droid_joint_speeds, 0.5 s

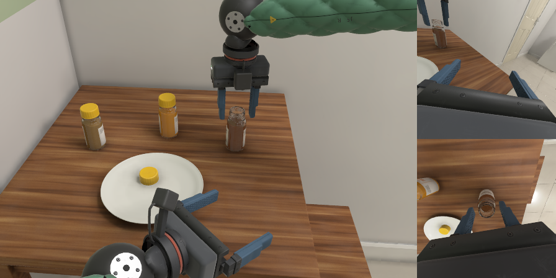R joints 104 44 -115 74 -76 78 60, 941 -417 846, 0 0 -100, -56 -83 0, 55. L joints 68 26 -84 98 133 -21 115, 740 -220 823, 0 -98 -17, -100 0 0, 110. Torso joints 519. Camera 472 75 1266, 61 -53 -59, -66 -76 1

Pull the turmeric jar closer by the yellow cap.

[0.02, 0.00, 0.01, 0.00, 0.01, 0.03, 0.01, 0.36, 0.00, 0.00, 0.00, 0.00, 0.00, 0.00, 0.00, 0.00, 0.000]
